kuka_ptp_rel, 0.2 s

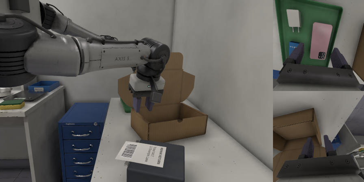R joints 64 25 -72 77 82 -86 -71, 576 -101 901, -14 25 -96, -88 -47 1, 32. L joints 63 41 -83 97 51 -78 -103, 564 221 860, 28 9 -96, 30 -95 -1, 80. Torso joints 359. Base. Camera 621 -644 1084, -12 96 -24, 99 13 3

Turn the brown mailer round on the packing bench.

R: PTP_REL {A1 -0.08, A2 -0.66, A3 -0.04, A4 -0.98, A5 -0.17, A6 0.29, A7 -0.96}
L: PTP_REL {A1 0.03, A2 0.04, A3 0.01, A4 -0.04, A5 0.03, A6 0.00, A7 -0.08}
